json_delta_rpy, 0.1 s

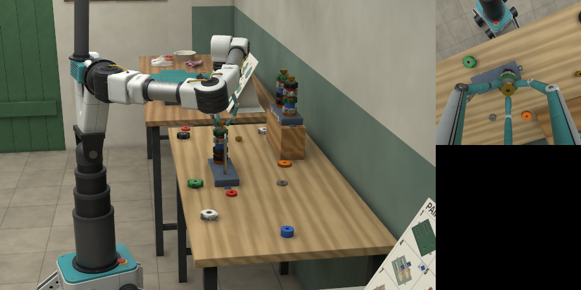R 465 -203 192, 0 0 -100, 93 37 0, 38, tips 0 -25 199, 22 13 199, -22 12 199. Base. Camera -484 -2219 917, 40 85 -34, 91 -42 0

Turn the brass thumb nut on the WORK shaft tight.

{"arm": {"position": {"x": 1.1, "y": 0.3, "z": 0.2}, "rotation": {"roll": 0.1, "pitch": 0.0, "yaw": 0.5}}}
